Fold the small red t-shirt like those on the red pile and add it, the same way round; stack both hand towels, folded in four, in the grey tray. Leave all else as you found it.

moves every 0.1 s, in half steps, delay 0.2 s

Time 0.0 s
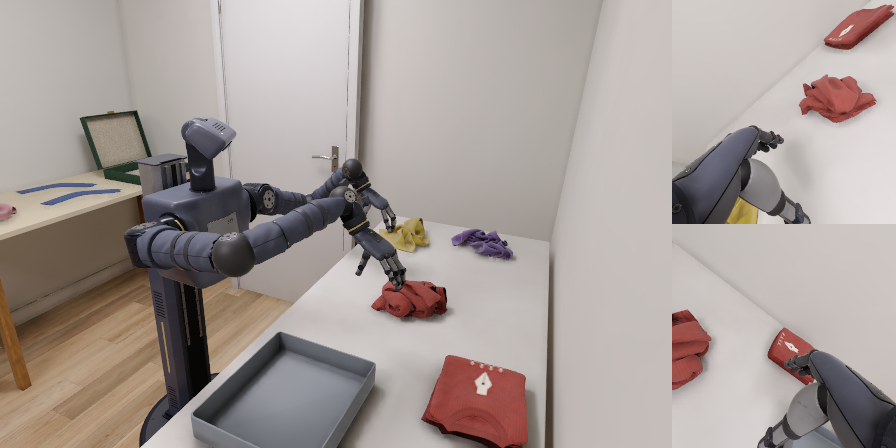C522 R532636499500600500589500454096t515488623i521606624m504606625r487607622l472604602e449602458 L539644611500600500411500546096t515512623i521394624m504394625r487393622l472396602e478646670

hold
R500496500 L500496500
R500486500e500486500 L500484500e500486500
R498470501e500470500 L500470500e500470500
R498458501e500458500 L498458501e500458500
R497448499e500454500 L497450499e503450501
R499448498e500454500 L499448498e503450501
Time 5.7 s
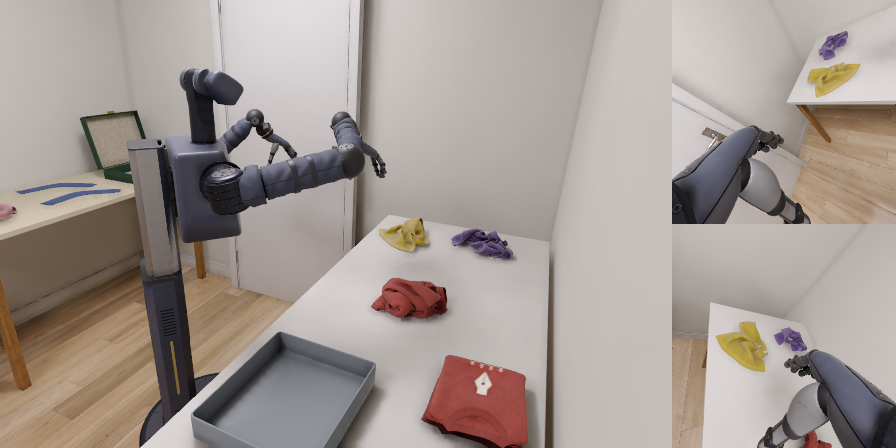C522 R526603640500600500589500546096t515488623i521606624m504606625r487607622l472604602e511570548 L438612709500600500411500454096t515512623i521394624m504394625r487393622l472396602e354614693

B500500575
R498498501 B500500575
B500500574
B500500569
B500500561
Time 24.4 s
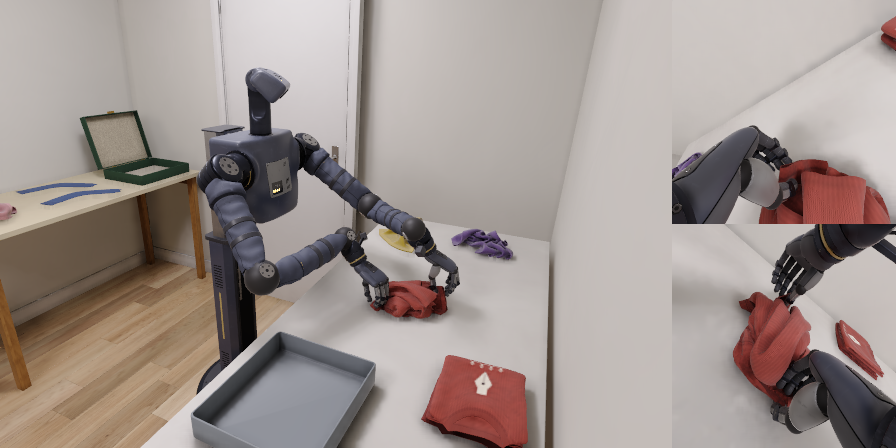C522 R536683549501600500589499454017t515530624i521562626m504561625r488561622l472563609e455640504 L588672547500600500401500514016t515471624i521440626m504439625r488438622l472436609e535631626

Ri500494500m500495500r500494500l500495500 Lt500496500i500507500m500505500r500505500l500505500
Rt500504500i500494500m500495500r500494500l500494500 Lt500496500i500507499m500505500r500505500l500505500
Rt500504500i500494499m500495500r500494500l500494500 Lt500496500i500507498m500506500r500506500l500505500
Rt500504500i500493499m500495500r500494500l500494500 Lt500496500m500506500r500506500l500505500
Rt499504500i500494499m500495500l501495500 Lt500495500m500506500r500506500l500505500
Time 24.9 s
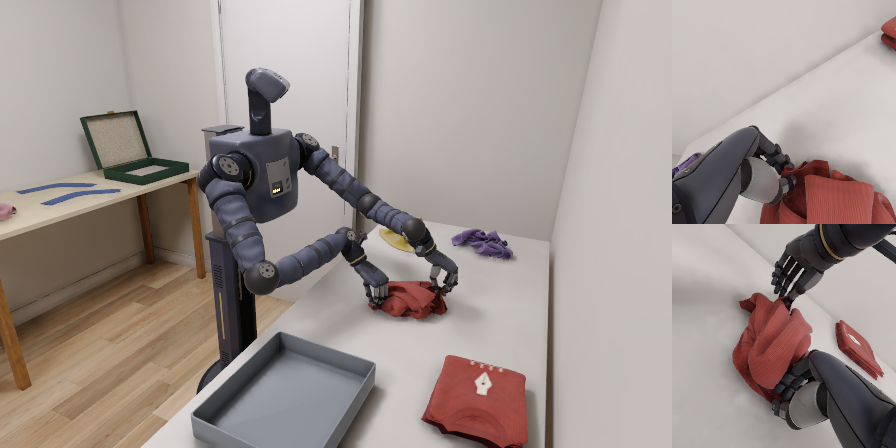C522 R536683549501600500589500454004t515535624i521554626m504553625r487552622l472555609e455640504 L588672547500600500401500514002t515465624i521450626m504446626r488446622l472444609e535631626

Rt499505500i500495499m500495500 Lt500494499l500505500
Rt500505500m500497500 Lt500493499
Rt500506500 Lt500496499i499501500m500502499
Rt500507499 Lt501485495i499507497m500505497r500501500
Rt500508499 Lt503473489i498514494m501508495
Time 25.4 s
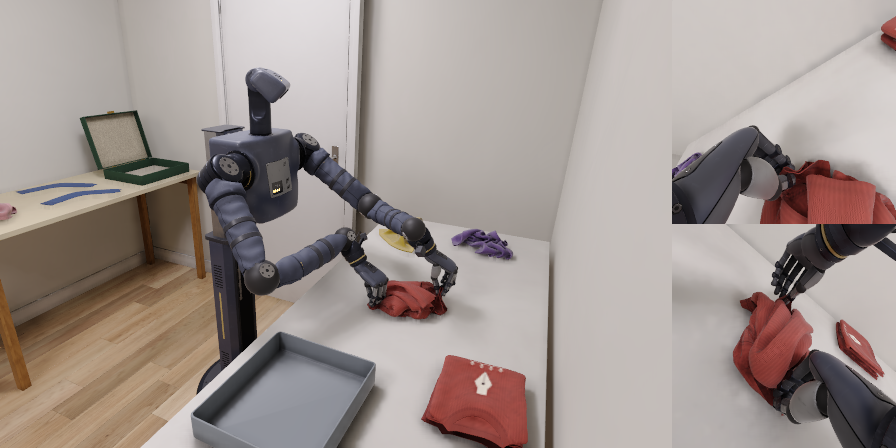C522 R536683549500600500589500454000t515538625i522548625m504548626r488547622l473549609e455640504 L588672547500600500401500514000t515463625i522450625m504452626r487452622l472451609e535631626

Lt504466484i498518492m501510495
Rt502516494i498492497m500496498 Lm501509495
Rt503527488i497486494m501492496
Rt504533483i497481491m501491495
hold
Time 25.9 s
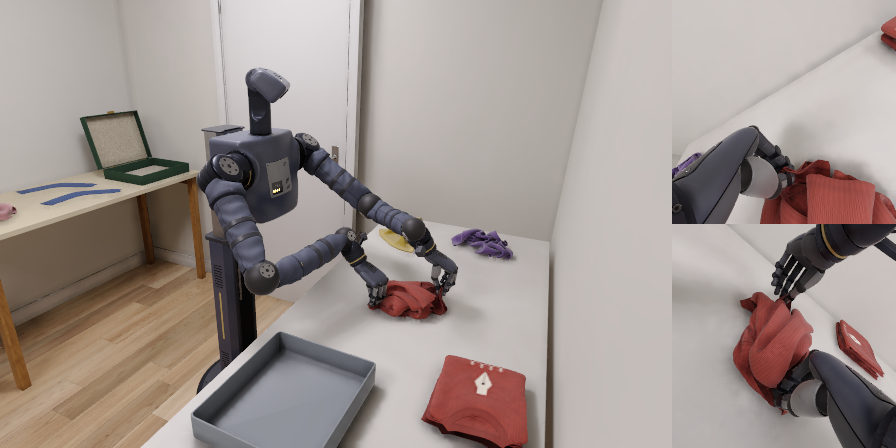C522 R536683549500600500589500454000t514542625i522549625m504547625r488547622l473549609e455640504 L588672547500600500401500514000t515461625i521450626m504453626r487453622l472451609e535631626

Rt504526486i494486493
Ri496485492
Ri497484492
hold
hold
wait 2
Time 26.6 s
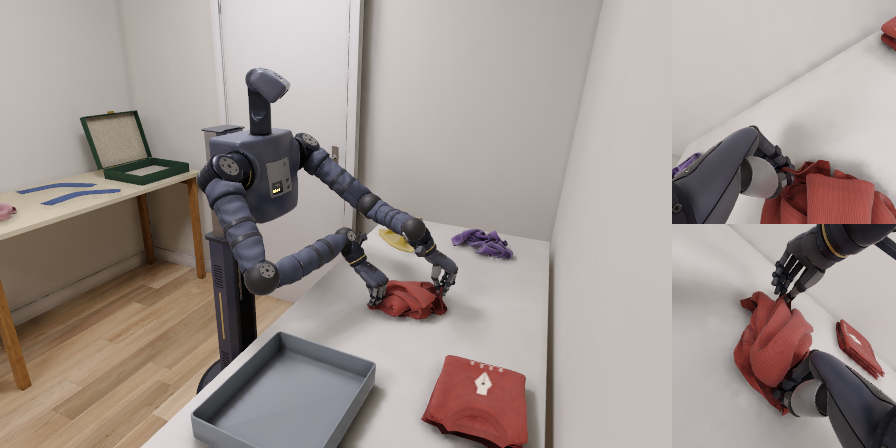C522 R535683549500600500589500454000t513549622i521547625m503546625r488547622l473549609e455640504 L588672547500600500401500514000t515461625i521449626m503453626r487453622l472451609e535631626

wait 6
R500492500t505520489i498486493m502494496r500502500l499502500
R498482501t503501498i500502500m501508500r500507500l497512502
R498480501t503480502i501521502m500520501r499524501l498524501
R499484503t502468503i500530501m499529501r500527501l501527500
R499488503499500498500i501524501r501518499l502519498
R497492503499500496500t500481501i499514499m501513500r501508499l501510498
R496496501499500496500r500505499l501504499
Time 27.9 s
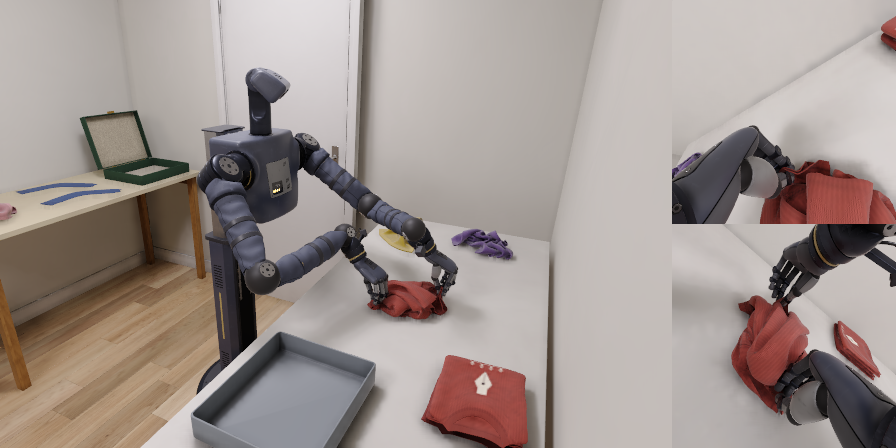C522 R535679549500600500589500454027t515528624i522570626m503570626r487572623l471575611e455640504 L588672547500600500401500514000t515461625i521449626m503453626r487453622l472451609e535631626

R496498501499500496500m501502499
R498498501499500496500
R498498501497500497500
R498498501e502494495
R499498503499498496500
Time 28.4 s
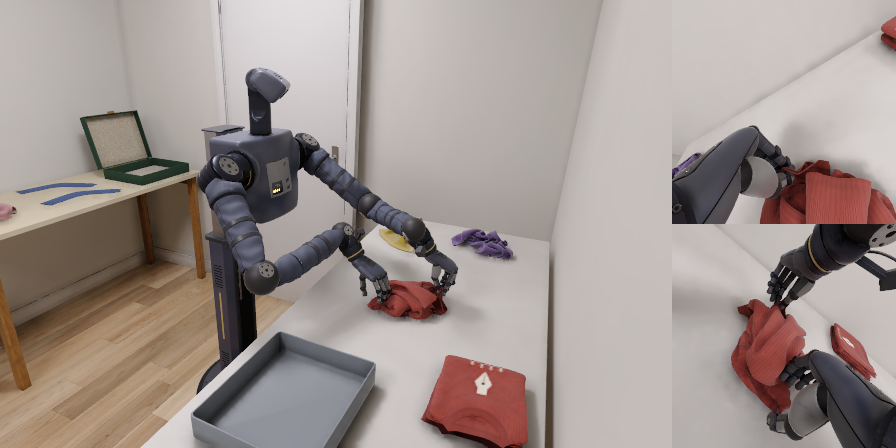C522 R535678549504600498589496454048t515516625i521578625m504579625r488579622l473581609e455640503 L588672547500600500401500514000t515461625i521449626m503453626r487453622l472451609e535631626

R498498501499500496500
R496500501499500496500
R496500501499500496500
R498500501499500496500
hold
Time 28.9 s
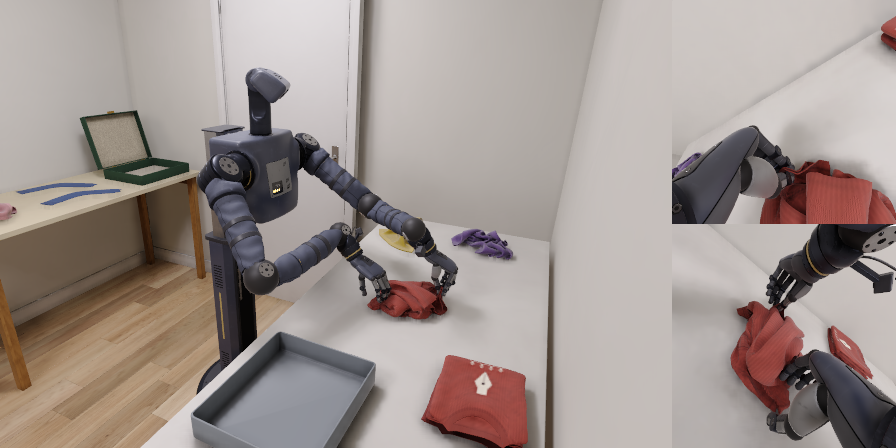C522 R534678550507600497589493454048t515516625i521578625m504579625r487579622l473581609e454639503 L588672547500600500401500514000t515461625i521449626m503453626r487453622l472451609e535631626

hold
R498510501
R498518501
R500520500
R500518500
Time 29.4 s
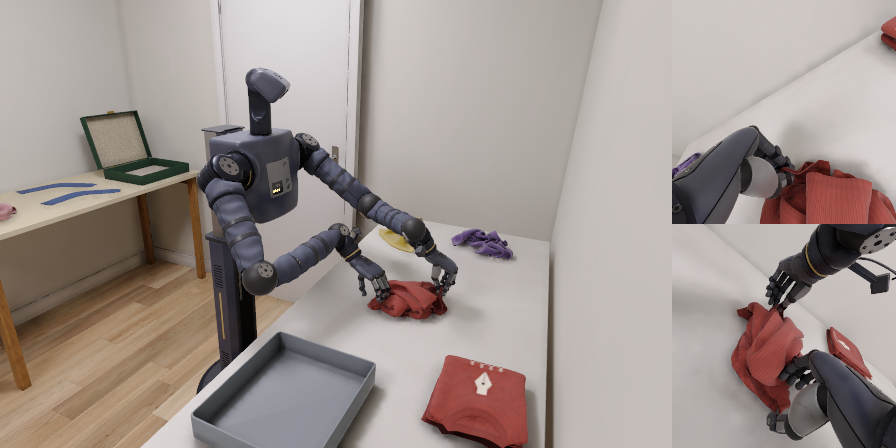C522 R534679550508600496589491454048t515516625i521578625m504579625r487579622l473581609e453640503 L588672547500600500401500514000t515461625i521449626m503453626r487453622l472451609e535631626

R500514500
R500512500
R500510500
R498510501
hold
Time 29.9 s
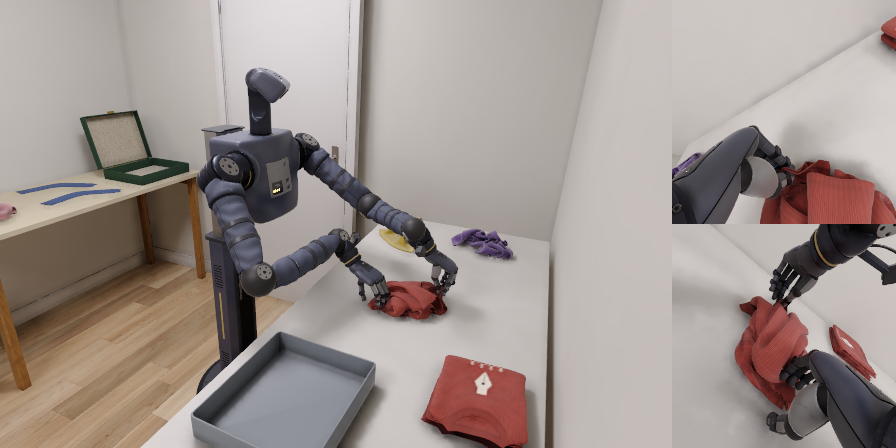C522 R534683550508600496588491454048t515516625i521579625m504579625r487579622l473581609e452641503 L588672547500600500401500514000t515461625i521449626m503453626r487453622l472451609e535631626

Ri500499500
hold
Rt500499499
Rt500504499i500496500m500496500r500496500l500496500
R500508500t500505500i500495500r500495500l500495500
R500508500501500504500m500496500r500495500l500495500
Rt500503500i500495500m500496500r500495500l500495500
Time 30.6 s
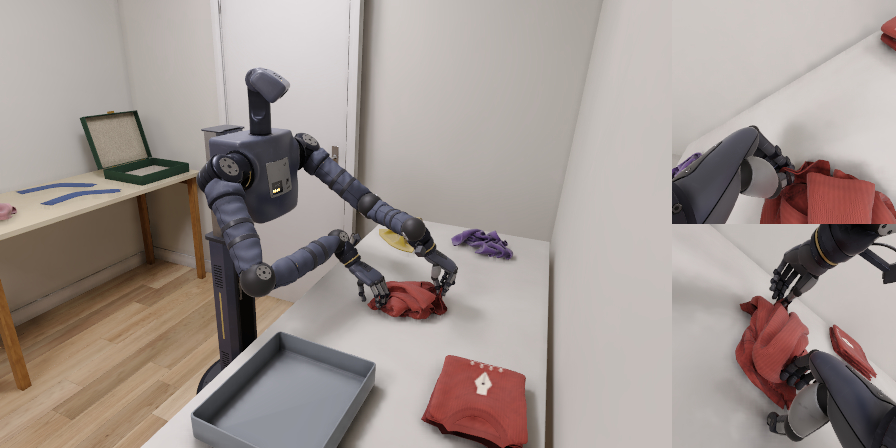C522 R534683550509600496588490454045t515518624i521578625m504577625r487577622l473579609e452642504 L588672547500600500401500514000t515461625i521449626m503453626r487453622l472451609e535631626

Rt500503500m500496500r500496500l500495500
R498510501502500506500t500503500i500495500m500496500r500497500l500497500
Rm500496500
R498510501500500506500i500495500
R496510501500500506500t500504500m500495500r500496500l500496500
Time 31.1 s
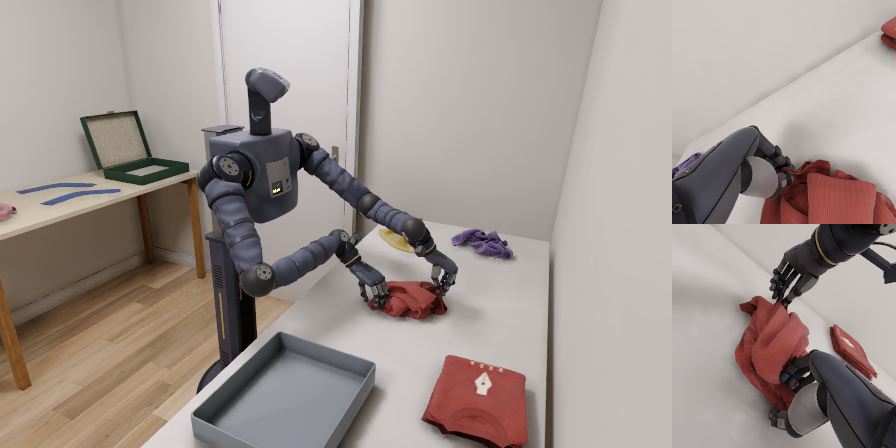C522 R535683550508600497588492454036t515523624i521576625m504572625r488570622l472572609e453641504 L588672547500600500401500514000t514461625i521449626m503453625r487453622l472451609e535631626

R496512501502500506500i501500500m500495500r500495500l500495500
R496512501502500506500t500504500i500501500m500495500r500495500l500495500
Rt500504500m500494500r500495500l500495500
R496512501502498506500r500495500l500495500
R496512500503500507500t500504500m500499499r500495500l500495500
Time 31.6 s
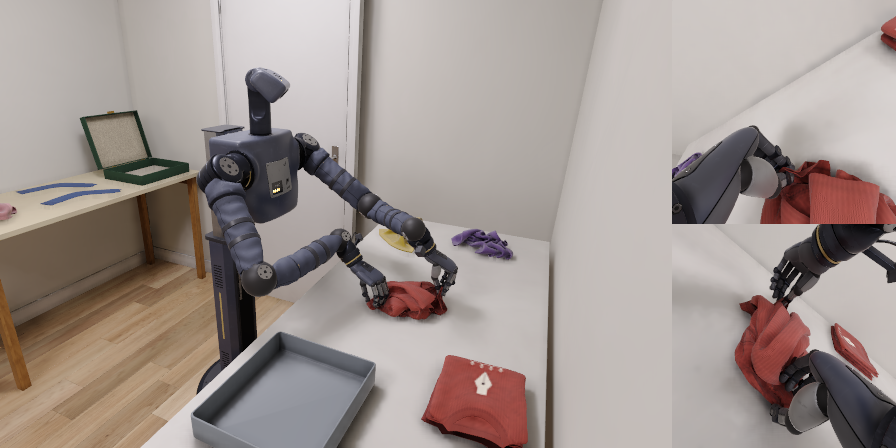C522 R535683550506600497588493454029t515528624i521575625m504568626r488565622l472567609e453641504 L588672547500600500401500514000t514460624i521449626m503453625r487453622l472451609e535631626

R496514500r500495500l500495500
R496514500502500506500t499503500r500495500l500495500
Rt499504500r500495500l500495500
R497514499502500506500m500499500r500495500l500495500
Rt500504500r500495500l500495500
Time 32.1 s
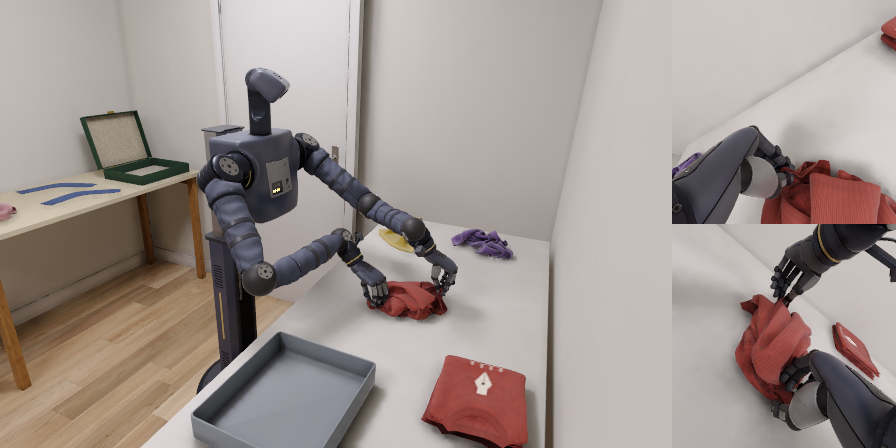C522 R534683550505600498589495454025t515532624i520575625m504568625r487557622l472559609e453641504 L588672547500600500401500514000t514460624i521449626m503453625r487453622l472451609e535631626

Rt500504500r500494500l501494500
R496514500500500506500t500504500r500494500l501494500
Rt500504500
Rt500504500
Rt500504500
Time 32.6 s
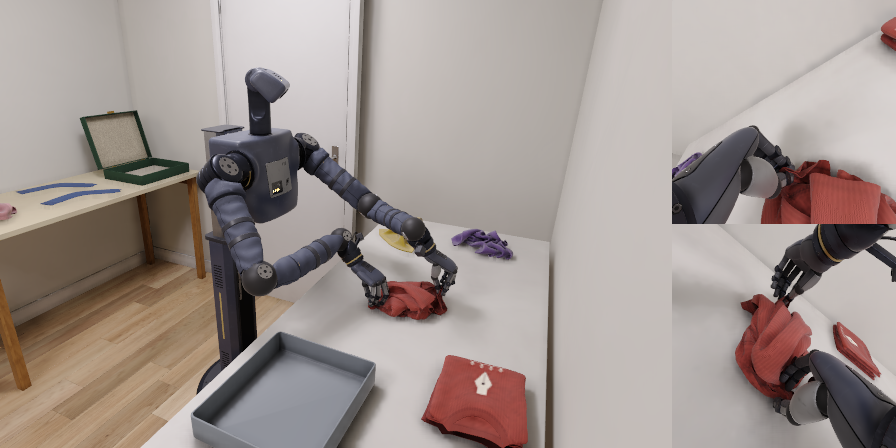C522 R534683550504600498589496454019t515538624i520575625m505568626r487548622l472550609e454641504 L588672547500600500401500514000t514460624i521449626m503453625r487453622l472451609e535631626

Rt500505500
Rt500506500
hold
Rt500502499r499509500l499506501
Rt501514494i500491499m500493498r500517500l500517500
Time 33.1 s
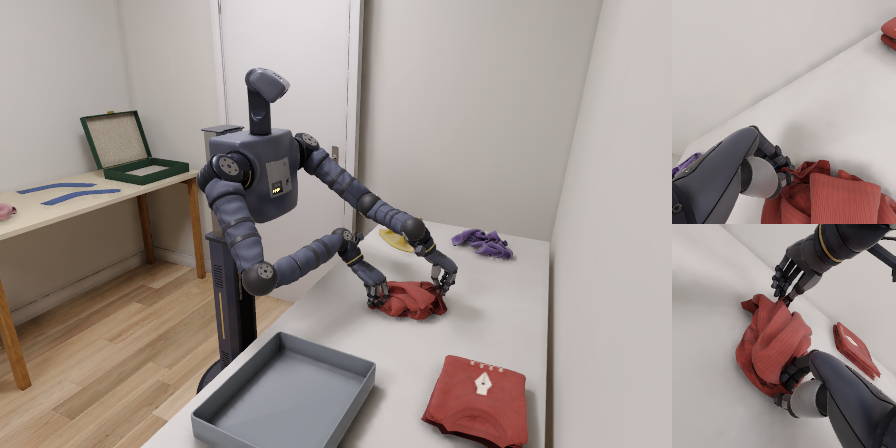C522 R534683550504600498589496454013t515544625i520576625m505568626r487547622l473549609e454641504 L588672547500600500401500514000t514460624i521449626m503453625r487453622l472451609e535631626

Rt503524489i500485498m500490497
Rt503528486i500482497m500489497
R496514501t503521489
hold
hold
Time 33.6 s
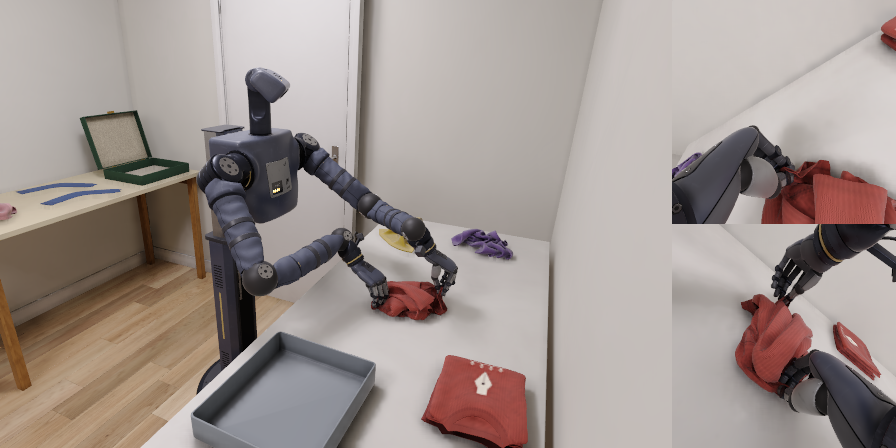C522 R535683549504600498589496454000t516556621i521571625m504566625r487563622l473565609e454641504 L588672547500600500401500514000t514460624i521449626m503453626r487453622l472451609e535631626

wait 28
R496510501501500504500
R496508501
R497506499501500502500
hold
R498506501
hold
hold
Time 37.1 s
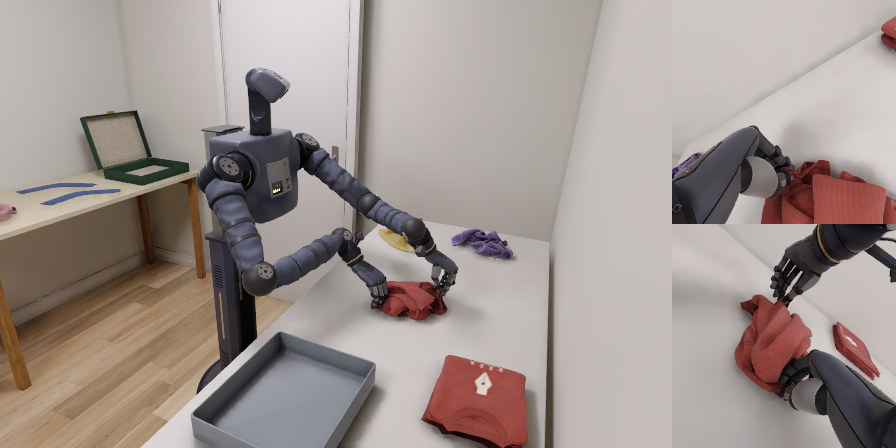C522 R535683549504600498589496454000t516556621i521571625m504566625r487564622l473566609e454641504 L588672547500600500401500514000t514460624i521449626m503453626r487453622l472451609e535631626

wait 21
R487490505 L503488503
R478476509502500506500 L506476504
R479466508502500506500e505488490 L509468507
R484460504501500504500e508484488 L507466508
R487458499501500504500t502520489 L506464510500506500500
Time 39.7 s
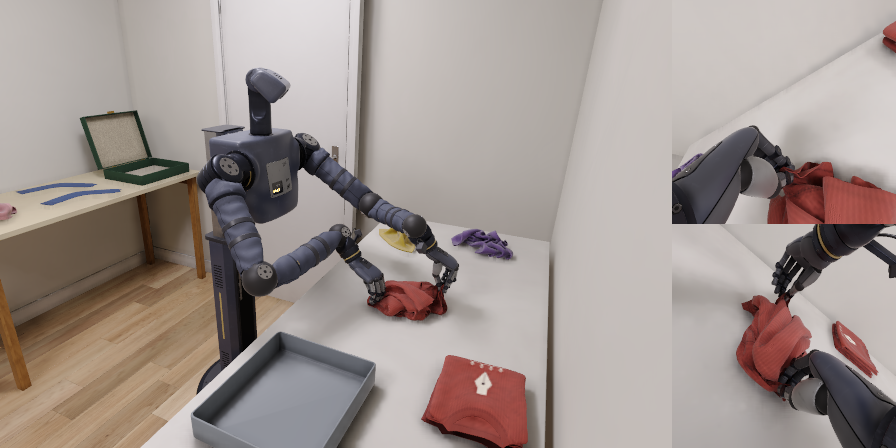C522 R531678551501600499589498454000t517556621i521570625m504565625r487564622l473566609e454640503 L589668548500600500401500513000t514460624i521449626m503453626r487453622l472451609e537630627

R490458495 L505464513500512500500
R492454490 L507462517500514500500
R491452488t502521489i499484496m500490497r500498500l500498500 L505460518500516500500
R490452487 L504458520500516500500
R487452484t502521488 L504458522500516500500
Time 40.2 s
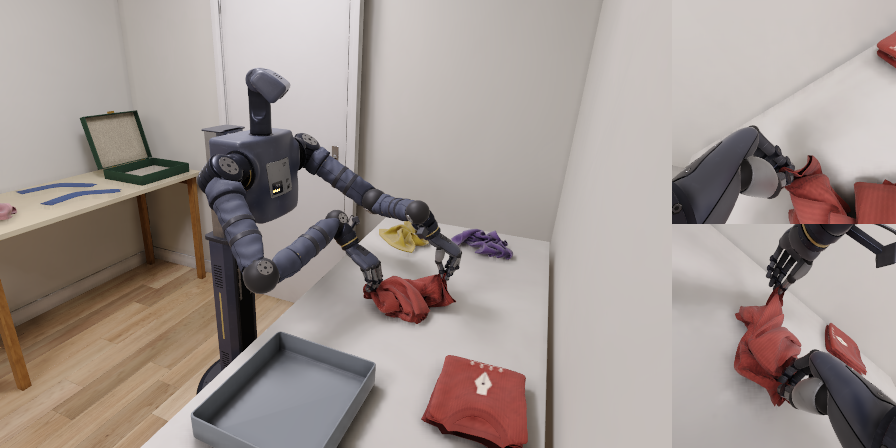C522 R528667549500600500589500454000t517556621i521571625m504564625r487564622l473565609e455636500 L590658551500600500403500523000t514460624i521449626m503453626r487453622l472451609e540627632

R486448482t502521488 L503456525500516500500
R487446477m501491496e499472477 L502456527501516502500
R486444475 L503454529501516502500
R485444473 L503450531500516500500e517478534
R485440472 L502448533500514500500
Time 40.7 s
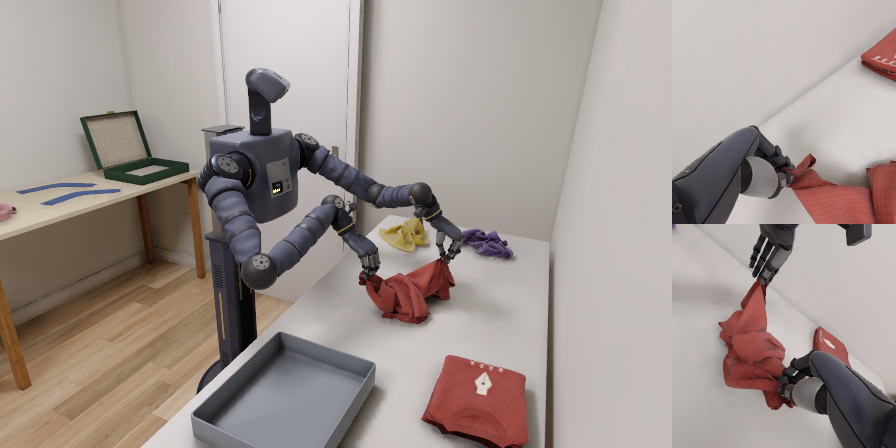C522 R525653544500600500589500454000t517557621i521571625m503563625r487562622l473564609e455630495 L591646558500600500407500538000t513460624i521449626m503452626r487453622l472451609e544624640

R485442472 L500452532500514500500
R489464483 L499470520
R495488493
L500500500
hold
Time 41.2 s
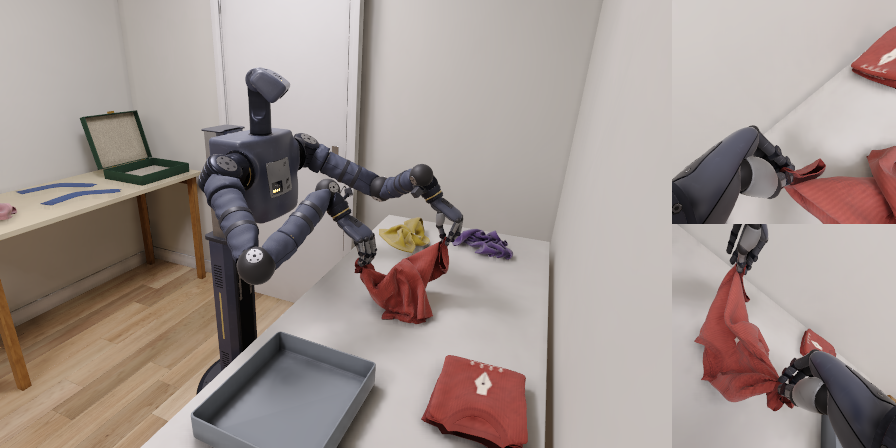C522 R522642538500600500589500454000t517557621i521571625m503563625r487562622l473564609e454625491 L591637564500600500411500546000t513460624i521450626m503452626r487453622l472451609e546620646

hold
hold
hold
R501500502
hold
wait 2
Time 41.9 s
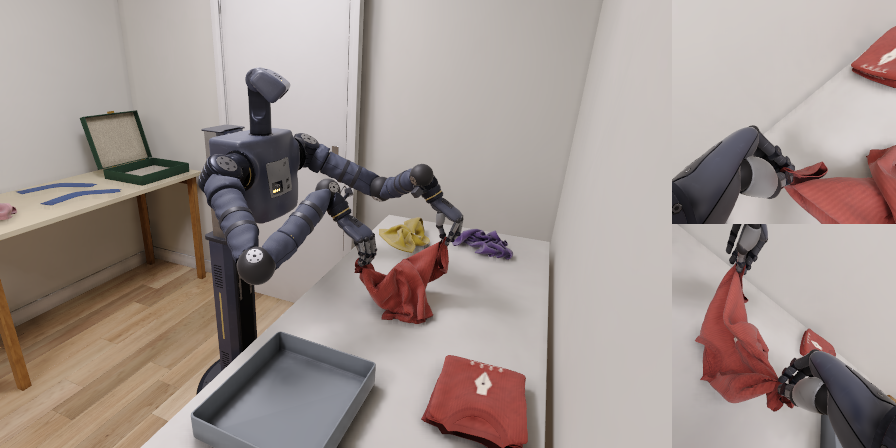C522 R522642538500600500589500454000t517557621i521571625m503563625r487562622l473564609e454625491 L591637564500600500411500546000t513460624i521450626m502452626r487453622l472451609e546620646

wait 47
R490486485498496494500 L488486524497504497500
R481470467496492491500 L474474549495508493500
R475462463496490489500 L467466558494510490500
R475460464496490489500 L468466555494510490500
R480460465496492491500 L471464552495510491500
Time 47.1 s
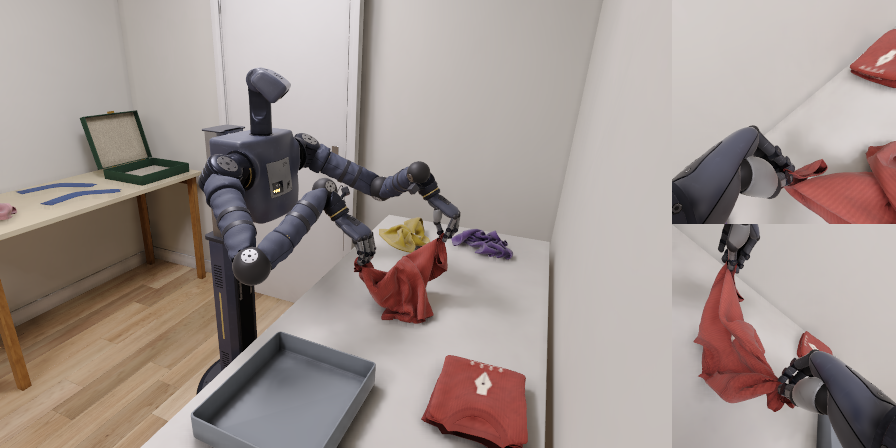C522 R520638534504600498590495457000t517557621i521571625m503563625r487562622l473564609e447622486 L588634570504600498413504549000t513459624i521450626m502452626r487453622l472451609e546622656

R483460466496492491500 L471464548495510493500
R483458468496490491500 L472462545495510491500
R482454470494490490500e456466474 L472460543495510491500
R481452473494492490500 L470458539495510491500
R484452476496492491500 L471456537495508491500
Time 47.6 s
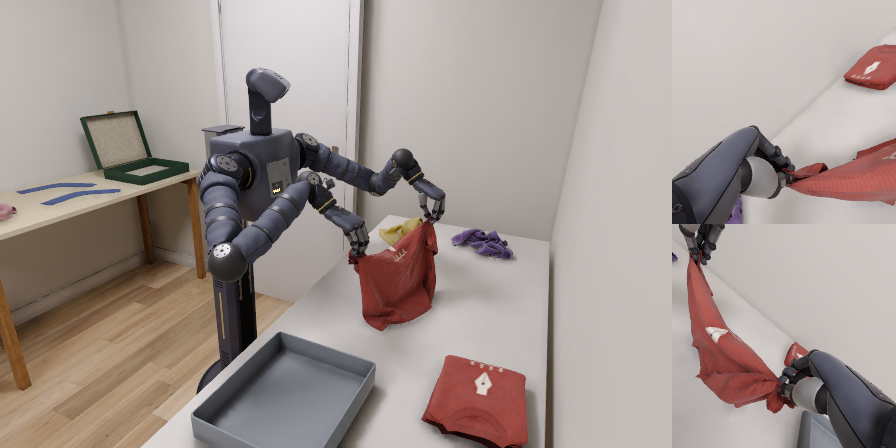C522 R515627525514599495593485466000t517557621i521571625m503563625r487562622l473564609e435615479 L580624583512599491419515556000t513459624i521450626m502452626r487453622l472451609e544621671

R487452477498490488500 L473456534492508490500e494482545
R487450477497490486500 L472454532490510491500
R488446479497492486500 L471452531490510491500
R489444478497492486500 L473448530491510488500
R492444479496490484500 L477448528491510488500
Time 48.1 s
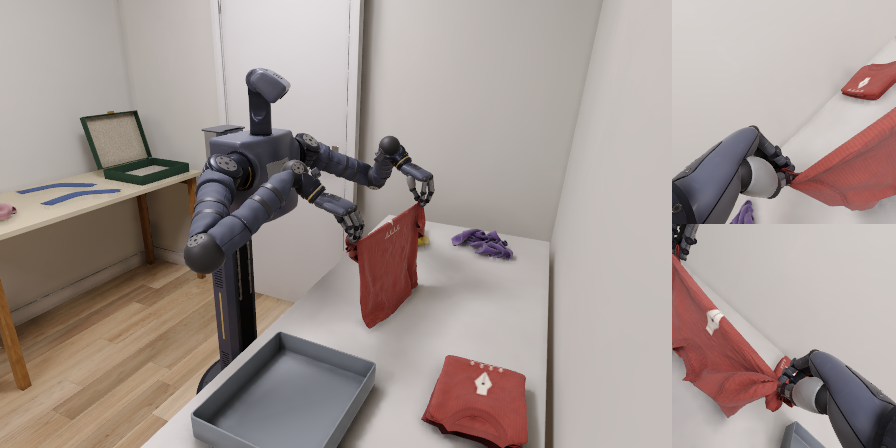C522 R511613518526596493593474475000t517557621i521571625m503563625r487562622l473564609e425608475 L573612592520596482426527561000t513459624i521450626m502452626r487453622l472451609e542617683

R494442479496490484500 L476446527490510491500
R495438481499492486500 L475442525490508491500
R495436481499492486500 L477440524489508489500
R495434482497492486500 L478440521489510489500
R497438486497492486500 L479442519492510490500
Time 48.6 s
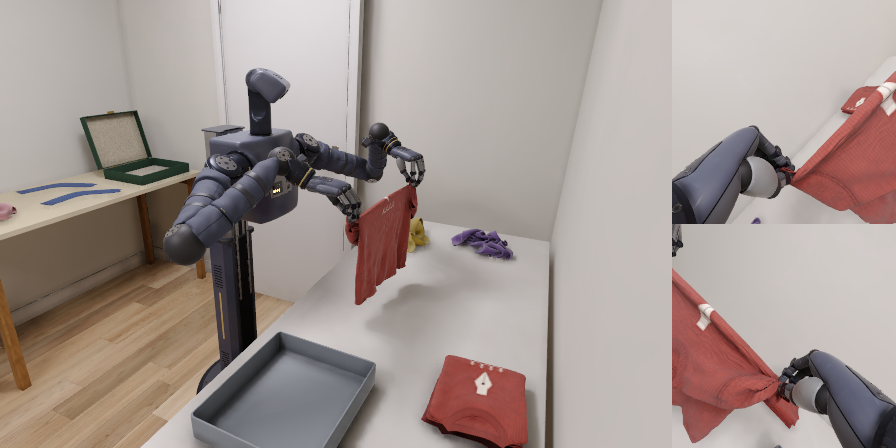C522 R510597513539592494590461483000t517557621i521572625m503563625r487562622l473564609e416602473 L566597599528592472434540564000t513459624i521450626m502452626r487453622l472451609e540613692

R500460489 L489462511495506493500
R500486494499498496500
L503500501
R501502497
hold
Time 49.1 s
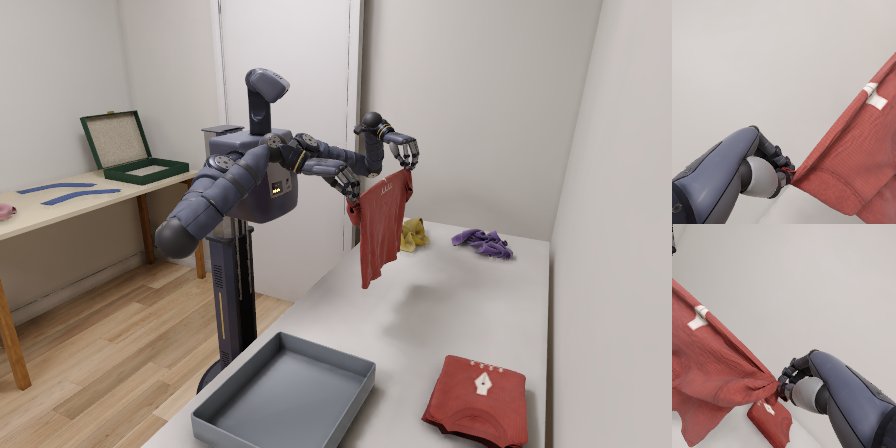C522 R510587511547588494588453490000t517558621i521572626m503563625r487562622l473564609e413600473 L562587601532588465441547565000t513459624i521450626m502452626r487453622l472451609e540610694

hold
hold
hold
hold
hold
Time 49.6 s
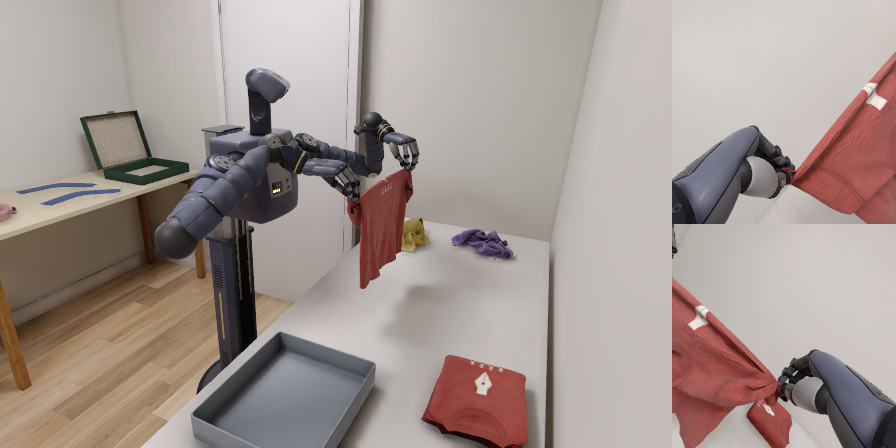C522 R510587511547588494587453490000t517558621i521572626m503563625r487562622l473564609e414600473 L562587602532588465441547566000t513459624i521450626m502452626r487453622l472451609e540610694

hold
hold
hold
hold
hold
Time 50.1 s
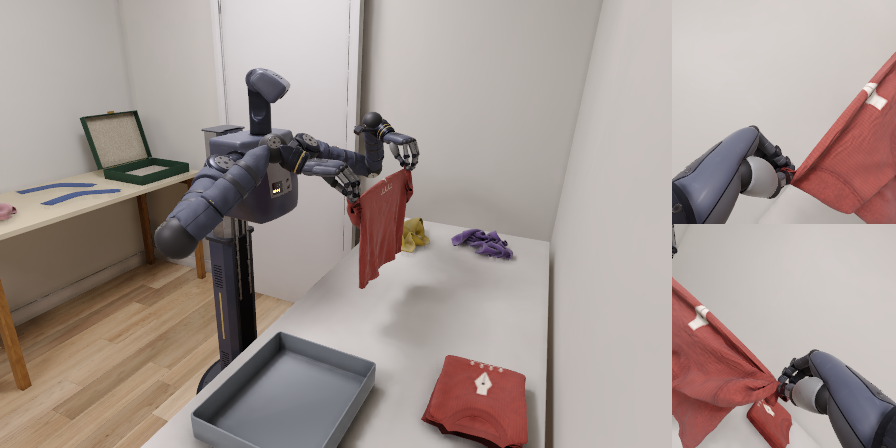C522 R510587511547588494587453490000t517558621i521572626m503563625r487562622l473564609e414600473 L562587602532588465441547566000t513459624i521450626m502452626r487453622l472451609e540610694

hold
hold
hold
hold
hold
hold
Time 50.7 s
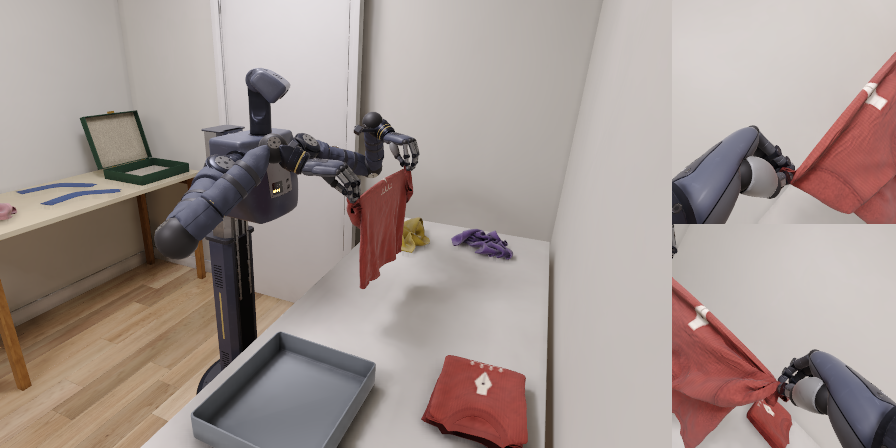C522 R510587511547588494587453490000t517558621i521572626m503563625r487562622l473564609e414600473 L562587602532588465441547566000t513459624i521450626m502452626r487453622l472451609e540610694

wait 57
R524504480 L497502497
R550508463 L490504491501502502500
R562510455500500500500 L486508486501504502500
R562510455 L483510485503504501500
R558508456500500500500 L481508484503504501500
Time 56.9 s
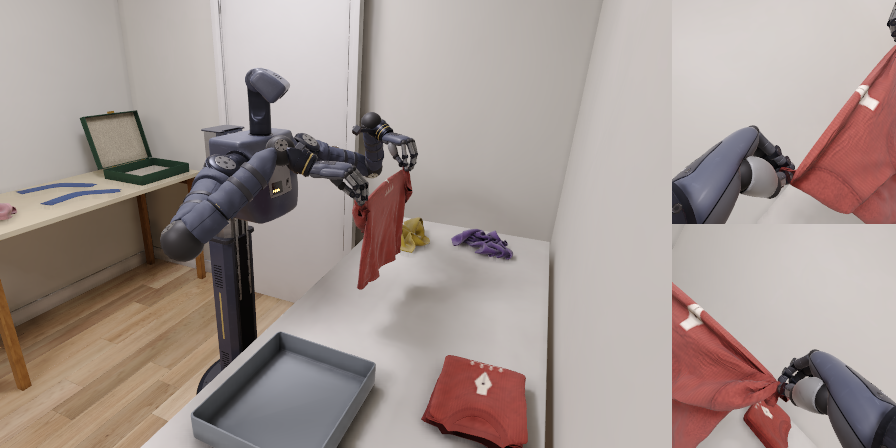C522 R518588505547588494588453490000t517558621i521572626m503563625r487562622l473564609e419602473 L560588600531588465442547566000t513458624i522449626m502452626r487453622l472451609e540610693

R555508459 L478506483
R553510460499500498500 L476506482501504502500
R552510458499500498500 L477508479503504501500
R549510460 L476508477503504501500
R546512463500500500500e525500503 L473508476501504502500
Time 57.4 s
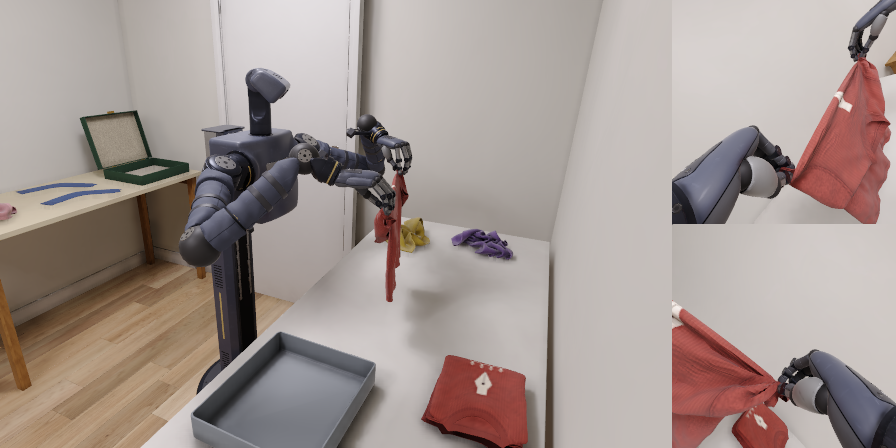C522 R533589495548588495587452491000t517558621i521572626m503563625r487562622l473564609e428605475 L554590595529589465444545569000t513458624i522449626m502452626r487453622l472451609e543611687

R544510464499500498500 L471508475501504502500
R539510463499500498500 L468510474503504501500
R537512464499500498500 L468510472503504501500
R536512465499500498500 L467508470
R533512464499500498500 L464508467501504502500
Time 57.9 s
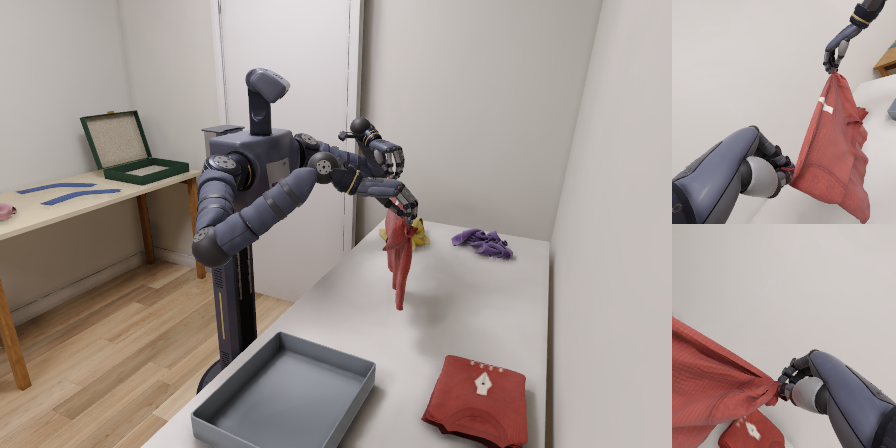C522 R544592486549587496587451492000t517558621i521572626m503563625r487562622l473564609e434606476 L546592588527590465446544572000t513458624i522449626m502451626r487453622l472451609e546612679

R531512464499500498500 L460510462503504501500
R530512462499500498500 L456510459503504501500
R529512463499498498500 L454510458
R527514464 L453510456503504501500
R526514466499500498500 L450510453
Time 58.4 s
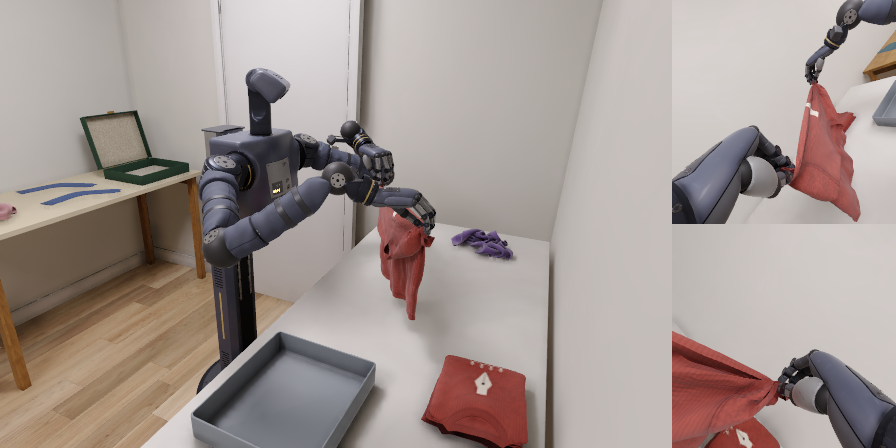C522 R552594477550586497586450494000t518557621i521571626m503563625r487562622l473564609e439607477 L535595578525590465447543573000t513458624i522449626m502451626r487453622l472451609e550611663

R526514468499500498500 L449510451503504501500e506486427
R524514467499500498500 L449510451e508470439
R523512470499500498500 L451510450501504502500e502470439
R520512475499500498500 L451510450501504502500e499466438
R518512476499500498500 L453510452503504501500e498462441
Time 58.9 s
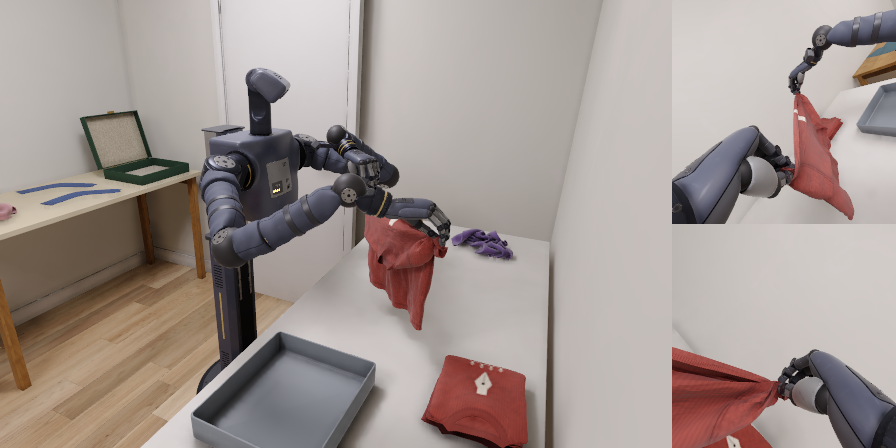C522 R558597469552585498585448496000t518557621i521571626m503562625r487562622l473564609e444607479 L523598565523591465449542575000t513458624i522449626m502451626r487453622l472451609e551606645

R517512478499500498500 L455510451503504501500e493472438
R516512481499500498500 L455510451
R515512483499500498500 L456510453501504502500e489478444
R516512485499498498500 L458508452502506499500e493456454
R516510487 L458508452502506499500e492440458
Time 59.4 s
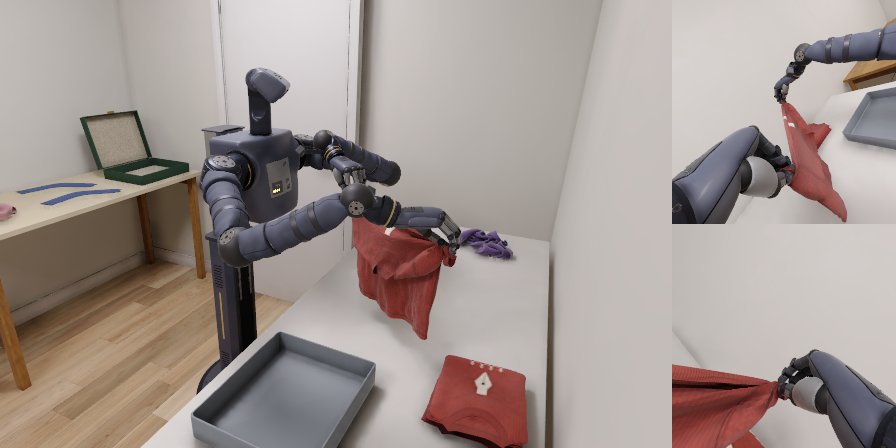C522 R562600464554584498584446497000t518557621i521571626m503562625r487562622l473564609e447608480 L511600551521591466451540577000t513458624i522449626m502451626r487453622l472451609e549599630

R516510487499500498500 L457510450e490436457
R514512486499500498500 L457510450501504502500e486434458
R513514489 L457510450503504501500e480446454
R513510489499498498500 L457508450503504501500e473466448
R513512490499498498500 L457510450503504501500e473488448
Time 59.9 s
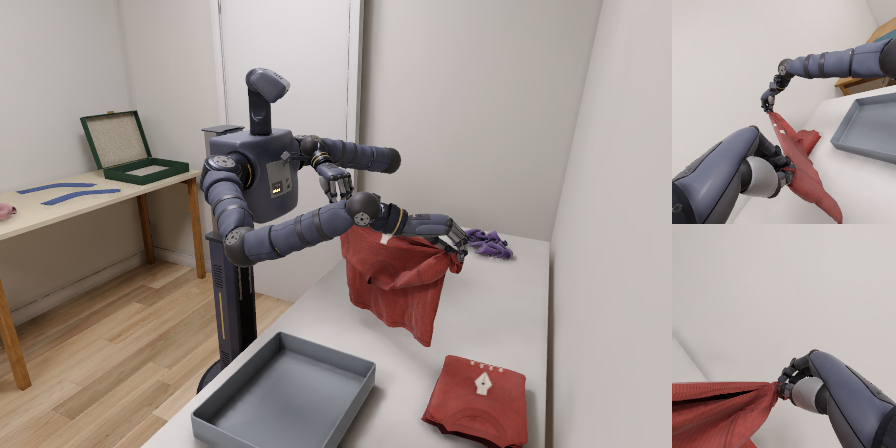C522 R566602461555583499583445499000t518557621i521571626m503562625r487562622l473564609e450608481 L501602538520592466453540579000t513458624i522449626m502451626r487453622l472451609e546584618

R513510490 L459508449501506502500e470494450
R510512492499500498500 L458508448501506502500e470472456
R509510495501498497500 L458508448e467448459
R507510497 L456508448503504501500e463440461
R507508497499500498500 L459508449e463442465
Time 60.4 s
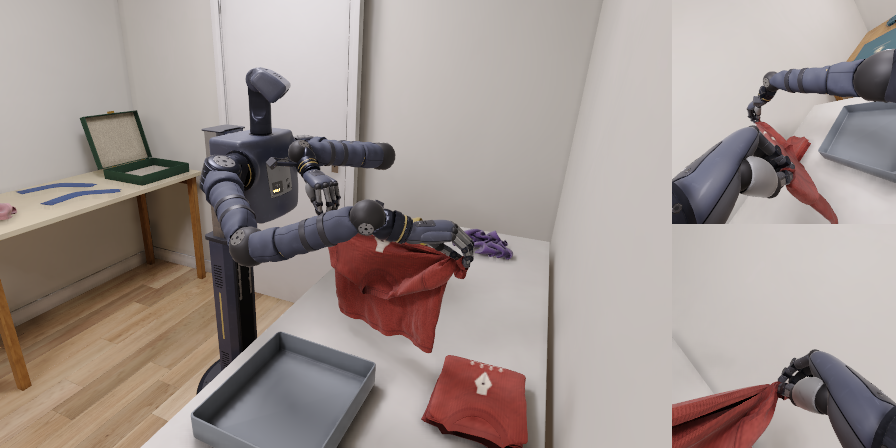C522 R568604459557582501582443500000t518557621i521571626m503562625r487562622l473564609e453609483 L492605524518592466456538581000t513458624i521448626m502451626r487453622l472451609e539577606

L472504468500504500500e474462478
R504506500 Le491486493
hold
hold
hold
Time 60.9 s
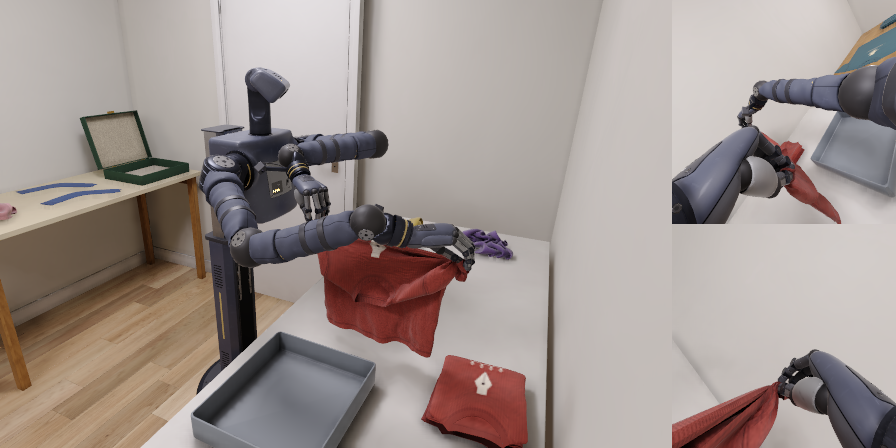C522 R568605458558582501582442501000t518557621i521571626m503562625r487562622l473564609e453609483 L487606517518593467457538582000t513458624i521449626m502451626r487453622l472451609e533569602

hold
hold
hold
hold
hold
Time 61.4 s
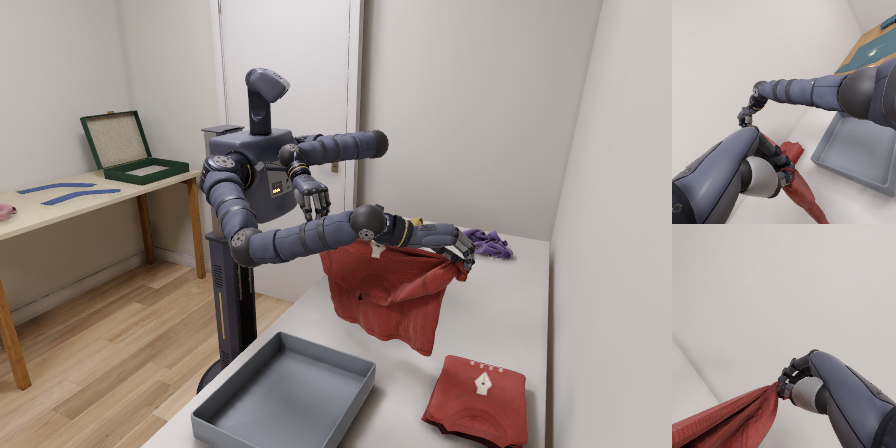C522 R568605458558582501582442501000t518557621i521571626m503562625r487562622l473564609e453609483 L487605517518593466457538582000t513458624i521449626m502451626r487453622l472451609e533569602

hold
hold
hold
hold
hold
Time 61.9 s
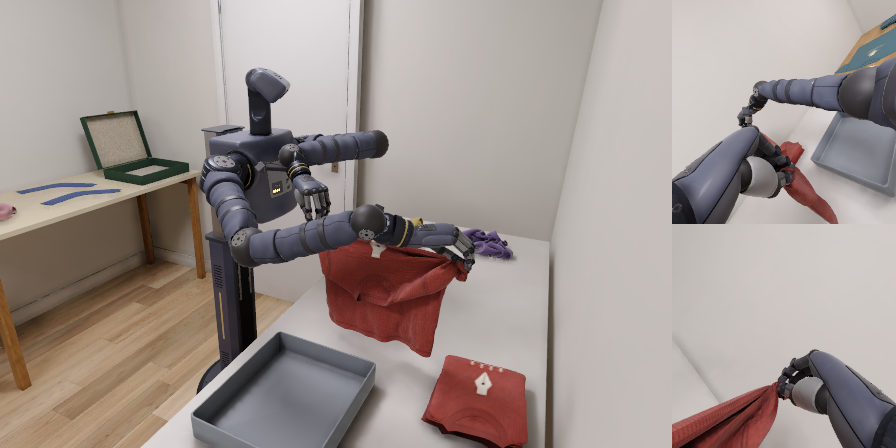C522 R568605458558582501582442501000t518557621i521571626m503562625r487562622l473564609e453609483 L487605517518593466457538582000t513458624i521449626m502451626r487453622l472451609e533569602

hold
hold
hold
hold
hold
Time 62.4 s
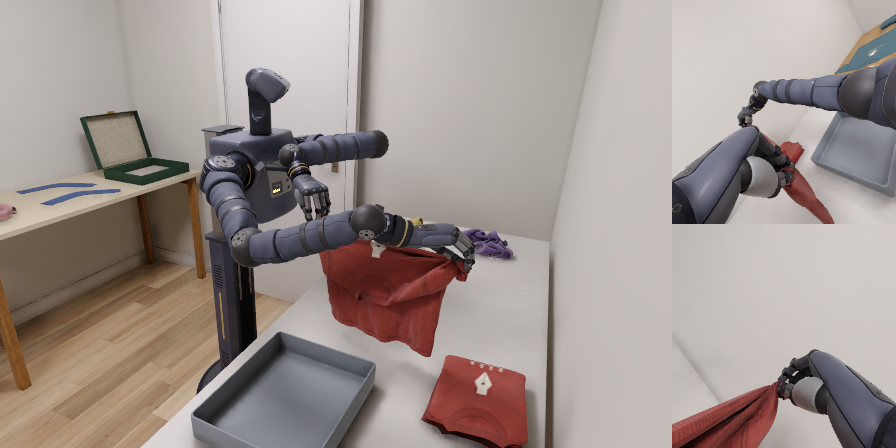C522 R568605458558582501582442501000t518557621i521571626m503562625r487562622l473564609e453609483 L487605517518593466457538582000t513458624i521449626m502451626r487453622l472451609e533569602

hold
hold
hold
hold
hold
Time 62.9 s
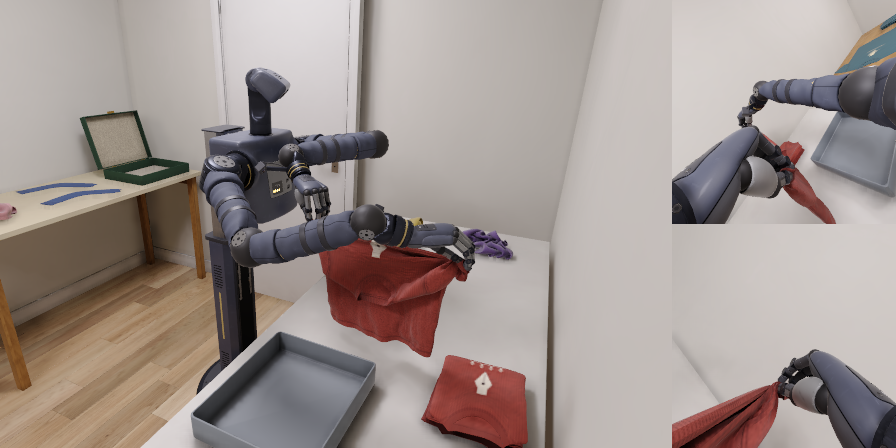C522 R568605458558582501582442501000t518557621i521571626m503562625r487562622l473564609e453609483 L487605517518593466457538582000t513458624i521449626m502451626r487453622l472451609e533569602

hold
hold
hold
hold
hold
R510514513 L496514506501500502500e499488503
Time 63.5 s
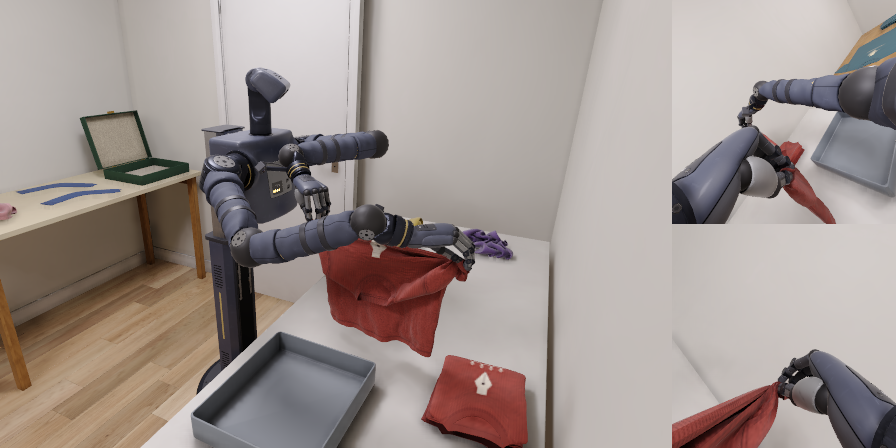C522 R568605458558582501582442501000t518557621i521571626m503562625r487562622l473564609e453609483 L487605517518593466457538582000t513458624i521449626m502451626r487453622l472451609e533569602

R516526524 L498526511501498502500
R520534531 L499530515500496500500
R521532533 L502530516502496499500
R521534533500498500500 L504532520503496501500
R520534531500498500500 L505532524503496501500
